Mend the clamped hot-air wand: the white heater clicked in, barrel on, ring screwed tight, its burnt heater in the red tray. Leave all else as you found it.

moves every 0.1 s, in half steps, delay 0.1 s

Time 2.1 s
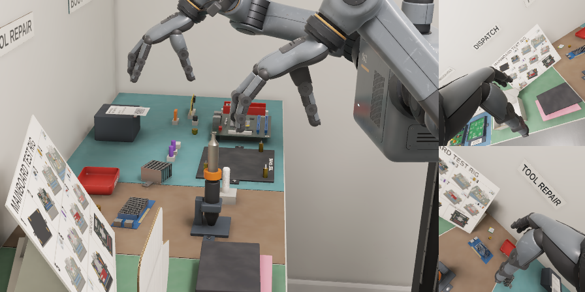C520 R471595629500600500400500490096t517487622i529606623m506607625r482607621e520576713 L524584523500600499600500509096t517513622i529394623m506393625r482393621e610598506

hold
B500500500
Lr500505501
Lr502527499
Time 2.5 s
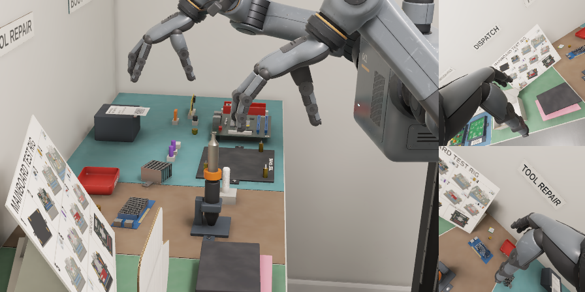C520 R472595629500600500400499490096t517487622i529606623m506607625r482607621e520576713 L524583523500600499600500509096t517513622i529394623m506393625r482393621e610598506

Lr505559478
Lr504559453
Lr502535449
Lr500509468
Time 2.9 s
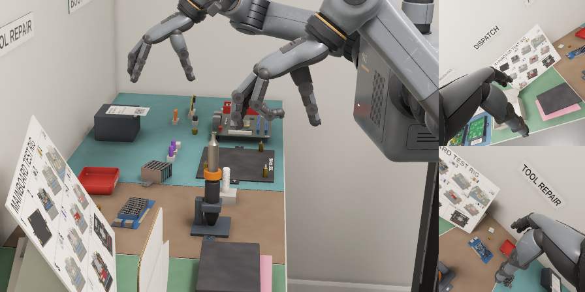C520 R471595629500600500400499490096t517487622i529606623m506607625r482607621e520576713 L524583523500600499600500509096t517513622i529394623m506393625r487457588e610598506

Lr500500489
Lr500500497
Lr500500498
Rr500495501
Rr502473499
Rr505441478
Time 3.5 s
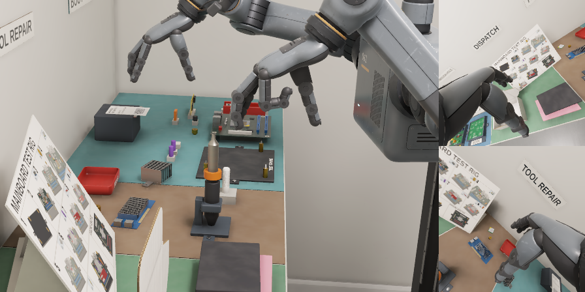C520 R471595629500600500400500490096t517487622i529606623m506607625r482606621e520576713 L524583523500600499600500509096t517513622i529394623m506393625r487460567e610598506

Rr504442453
Rr502465449
hold
hold
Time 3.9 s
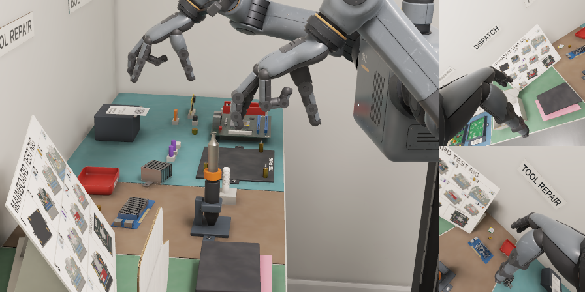C520 R471595629500600500400500490096t517487622i529606623m506607625r487541579e520576713 L524583523500600499600500509096t517513622i529394623m506393625r487460567e610598506

Rr500500497
R503502510t500504501i500496501m500496500 L500502506500508500500t500496501i500504501m500504500
R509504531t500510502i499491501m500490500 L496504522502530501500t500490502i499509501m500510500
R516506560500498500500t500511501i499489501m500488500r500500499 L491508540504556500500t500489501i499511501m500512500
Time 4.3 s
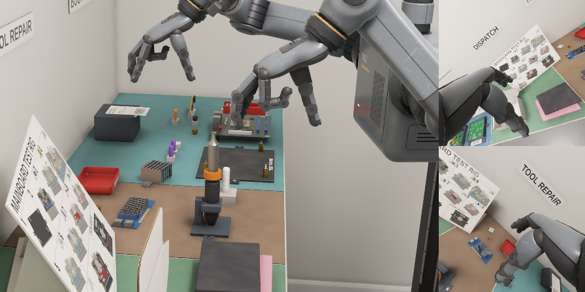C520 R472595629500600500400499490096t517488622i529605624m506606625r487540567e521577714 L524584523500600499600500506096t517512622i529395624m506394625r487460567e610598506

R523508586t500512501i499488500m500488500 L489512558507580498500i499511500m500512500
R528510601t500512500i499489500m500488500 L487514568507594498500t500495500i500505500m500505500
R531512604501498498500t500507500i500498500m500496500 L484516571508600497500t500497500i500501500
R531512604501496498500t501519499i499491500m500491499r500500498 L484516571508600495500t500480500i499508500m500509499r500500498
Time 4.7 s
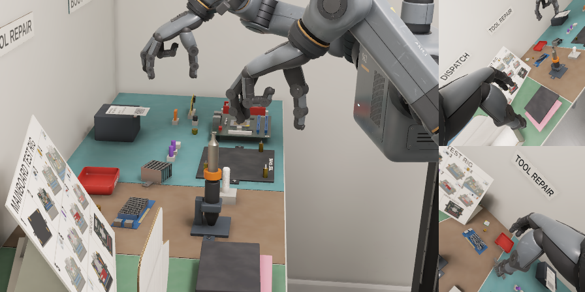C520 R476597646499600500401499489071t517503624i527590625m506591625r487540567e529578730 L522586534502600503588500452076t517501623i528408625m506408625r487460567e605599505

R529510599t500502500i500497500m500497500r500501500 L485516567507594494500t500496500i500501500m500502500r500499500
R526510595501498498500t500501500i500496500m500496500r500500501 L486514565506590496500t501483499i499509500m500509499r500500499
R527510594501498498500t499496500 L487514563504588495500t500508500i500497500m500497501r500500501e405484513
R525510591i500499500 L487514563502588494500m500497500e388502524
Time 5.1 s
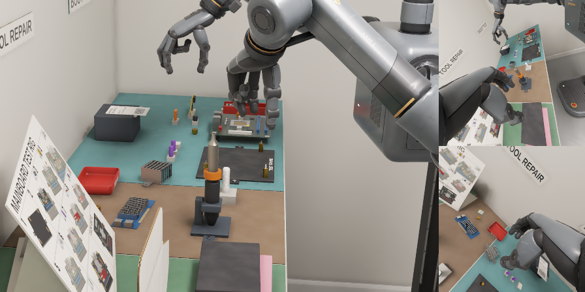C520 R482600668499600500401499487057t517511624i527584625m506585624r487540566e548577747 L519590549509600503534500406060t517490624i527412625m506413624r487459566e591589505

R522508577501498498500e601460534 L484516569500592494500e387490532
R519506563e586456516 L486518572498596493500m500498500e395468539
R511504538e555468506 L487514563498586495500e417444539
R503500514e521486501 L489510556498572495500e443416536
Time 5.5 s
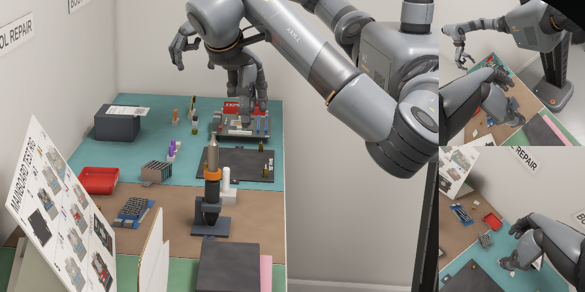C520 R488602685500600500401500486057t517510624i527584625m506584624r487540567e570568755 L516593564514599494464500407070t517497624i528410625m506410624r487460566e567586512

L492512548497564497500e460402538
L491512546498564499500e463398548
L493510547498566499500e465398559
L492510548496566499500e466400573
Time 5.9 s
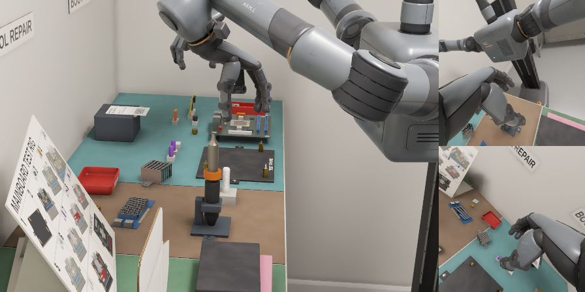C520 R488602687500600500401500486057t517510624i527583625m506584624r487540567e573566755 L513596575512598485421500438071t517497624i528410625m506409625r487460566e556567521

L491512557494576500500e465400592
L490514565493590502500e465406609
L492518567492598503500e471426609
L492522566492600503500e475454593
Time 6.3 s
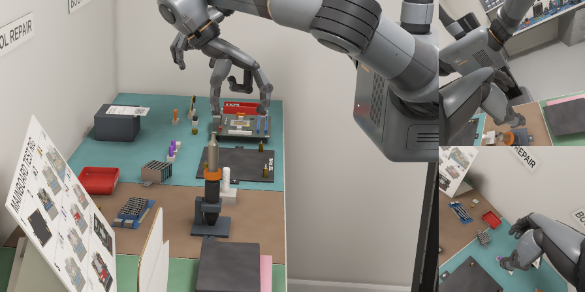C520 R488602687500600500401500486057t517510624i527583625m506584624r487540567e572566755 L511599587502597477400500492071t517497624i528410625m506409625r487460566e548545541

L492528559492602503500e490460582
L494536549494602504500e505458566
L497542535495600507500e507476533
L500546523495600507500e505496498
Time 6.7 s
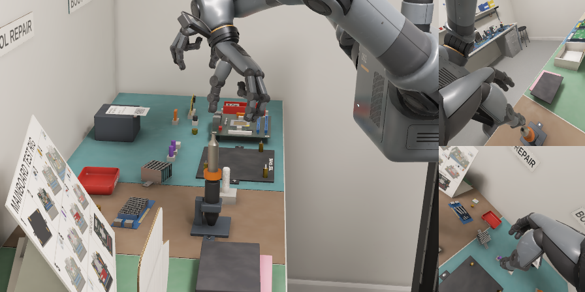C520 R488602687500600500401500486057t517510624i527583625m506584624r487540567e572566755 L509605600482596477423501564071t517497624i528410625m506409625r487460566e546535559

L501548513497602507500e507506471
L500548504499600508500e513510449
L502540501502578507500e515510450
L503530499502548505500
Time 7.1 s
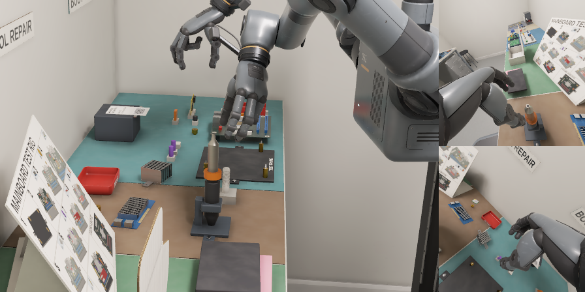C520 R488602687500600500401500486057t517510624i527583625m506584624r487540567e573566755 L508615604466594495488501599071t517497624i528410625m506409625r487460566e547536555

L501526498501532503500
L500526504501526503500e527466514
L499530502501518503500e542430552
L501534498e525450552
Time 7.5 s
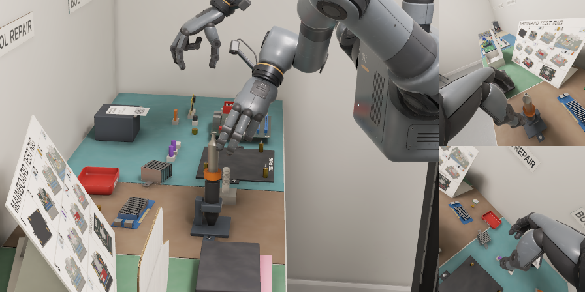C520 R488602687500600500401500486057t517510624i527583625m506584624r487540567e573566755 L508622604464593507519500598071t517497624i528410625m506409625r487460566e551534552

L503534497e497488531
R498500499 L499530497e486506514
L497520497e489506507
hold
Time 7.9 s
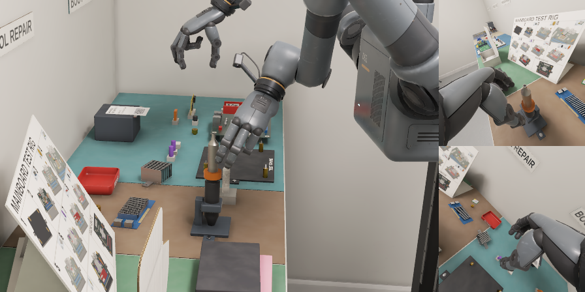C520 R488602687500600500401500486057t517510624i527583625m506584624r487540567e573566755 L508629604463593508522500598071t517497624i528410625m506409625r487460566e552529560

L502500501
hold
hold
hold
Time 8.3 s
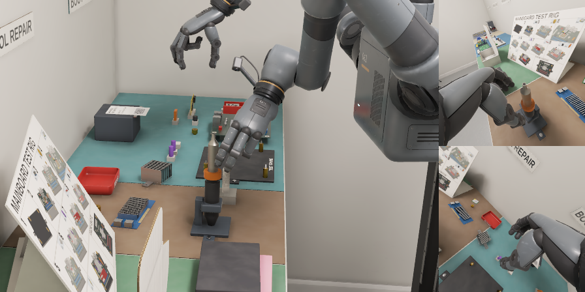C520 R488602687500600500401500486057t517510624i527583625m506584624r487540567e573566755 L508630604463593508522500598071t517497624i528410625m506409625r487460566e552529560

hold
hold
hold
hold
L488512504t500497500i500503500m500504500
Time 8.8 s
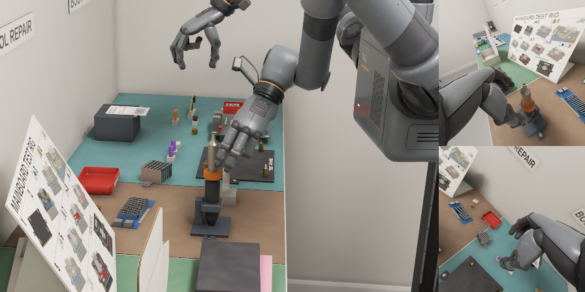C520 R488602687500600500401500486057t517510624i527583625m506584624r487540567e573566755 L508630604463593508522500598071t517497624i528410625m506409625r487460566e552529560

L477526509t500496500i500504500m500505500
L472532511i500504500m500505500
L474530512t500496500i500504500m500505500
L480528507t500496500i500504500m500505500
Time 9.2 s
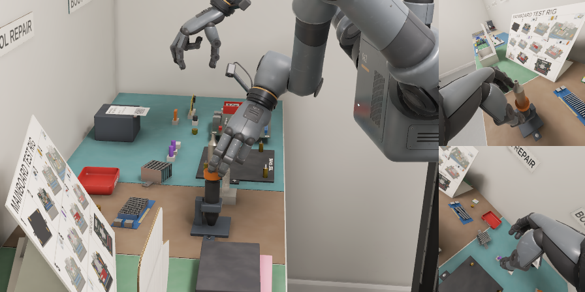C520 R488602687500600500401500486057t517510624i527583625m506584624r487540567e573566755 L504635605464593508521500598064t517494624i527413625m506414625r487460566e547532563

L488528504i500504500m500505500
L493518502502502501500t500496500i500505500m500505500
Lt500496500i500505500m500505500
Lt500496500i500505500m500505500
